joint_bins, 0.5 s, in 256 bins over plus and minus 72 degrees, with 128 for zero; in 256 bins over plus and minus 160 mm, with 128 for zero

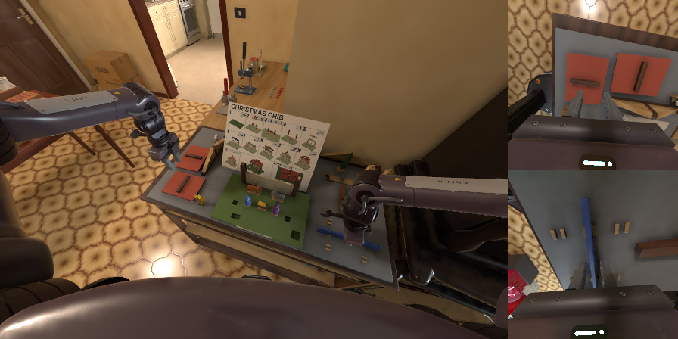R joints 97 56 -132 118 -70 -17 75, 333 -320 40, -7 -25 -97, 97 -25 0, 26. L joints 106 49 -124 79 -70 14 20, 544 360 143, 0 0 -100, 99 -17 0, 36. Torso joints 830. Base. Head 4 52. Camera 131 6 674, 61 5 -79, 7 -100 0

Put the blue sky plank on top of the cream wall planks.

128 128 128 128 128 128 128 0 128 128 128 128 128 128 128 84 128 128 128 128 128 128
